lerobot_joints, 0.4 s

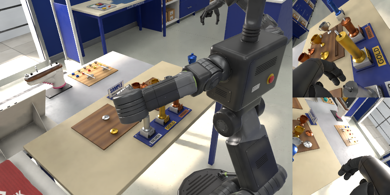R joints 74 57 -39 74 90 -92 -32, 518 -397 377, 1 0 -100, 71 71 0, 69, tips 15 5 124, 23 89 126, 7 88 126, -10 40 66, -21 39 60. L joints 15 94 -44 121 108 -33 -49, 301 324 128, 1 0 -100, -50 87 -1, 52, tips 15 -14 124, 24 -80 125, 7 -81 125, -10 -40 64, -21 -39 59. Torso joints 388. Base. Camera -517 865 926, 67 -47 -58, -60 -80 -6
{"right_j1.pos": 74.2, "right_j2.pos": 57.1, "right_j3.pos": -38.5, "right_j4.pos": 74.1, "right_j5.pos": 90.1, "right_j6.pos": -92.1, "right_j7.pos": -31.6, "right_grip.pos": 72, "right_thumb_x.pos": 14.8, "right_thumb_y.pos": 4.6, "right_thumb_z.pos": 124.3, "right_index_x.pos": 23.5, "right_index_y.pos": 88.7, "right_index_z.pos": 125.6, "right_middle_x.pos": 6.6, "right_middle_y.pos": 88.5, "right_middle_z.pos": 125.5, "right_ring_x.pos": -9.7, "right_ring_y.pos": 40.5, "right_ring_z.pos": 65.6, "right_little_x.pos": -21.4, "right_little_y.pos": 38.7, "right_little_z.pos": 59.9, "left_j1.pos": 14.9, "left_j2.pos": 93.8, "left_j3.pos": -43.8, "left_j4.pos": 121.5, "left_j5.pos": 107.6, "left_j6.pos": -33.0, "left_j7.pos": -48.9, "left_grip.pos": 54, "left_thumb_x.pos": 15.3, "left_thumb_y.pos": -13.6, "left_thumb_z.pos": 124.5, "left_index_x.pos": 24.2, "left_index_y.pos": -79.9, "left_index_z.pos": 125.4, "left_middle_x.pos": 6.6, "left_middle_y.pos": -80.5, "left_middle_z.pos": 125.5, "left_ring_x.pos": -9.8, "left_ring_y.pos": -39.8, "left_ring_z.pos": 64.5, "left_little_x.pos": -21.3, "left_little_y.pos": -39.2, "left_little_z.pos": 58.6, "t1.pos": 388.0, "forward.pos": 0.0, "left.pos": 0.0, "turn_left.pos": 0.0}

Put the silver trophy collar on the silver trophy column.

{"right_j1.pos": 74.2, "right_j2.pos": 57.1, "right_j3.pos": -38.5, "right_j4.pos": 74.1, "right_j5.pos": 90.1, "right_j6.pos": -92.1, "right_j7.pos": -31.7, "right_grip.pos": 72, "right_thumb_x.pos": 14.8, "right_thumb_y.pos": 4.2, "right_thumb_z.pos": 124.4, "right_index_x.pos": 23.5, "right_index_y.pos": 88.6, "right_index_z.pos": 125.6, "right_middle_x.pos": 6.6, "right_middle_y.pos": 88.3, "right_middle_z.pos": 125.5, "right_ring_x.pos": -9.7, "right_ring_y.pos": 40.5, "right_ring_z.pos": 65.5, "right_little_x.pos": -21.2, "right_little_y.pos": 38.7, "right_little_z.pos": 59.9, "left_j1.pos": 24.5, "left_j2.pos": 73.4, "left_j3.pos": -38.6, "left_j4.pos": 97.3, "left_j5.pos": 102.7, "left_j6.pos": -54.1, "left_j7.pos": -54.8, "left_grip.pos": 57, "left_thumb_x.pos": 15.4, "left_thumb_y.pos": -11.9, "left_thumb_z.pos": 124.4, "left_index_x.pos": 24.2, "left_index_y.pos": -81.1, "left_index_z.pos": 125.4, "left_middle_x.pos": 6.6, "left_middle_y.pos": -81.8, "left_middle_z.pos": 125.4, "left_ring_x.pos": -9.9, "left_ring_y.pos": -40.1, "left_ring_z.pos": 65.4, "left_little_x.pos": -21.2, "left_little_y.pos": -39.4, "left_little_z.pos": 59.6, "t1.pos": 388.0, "forward.pos": 0.0, "left.pos": 0.1, "turn_left.pos": 0.0}
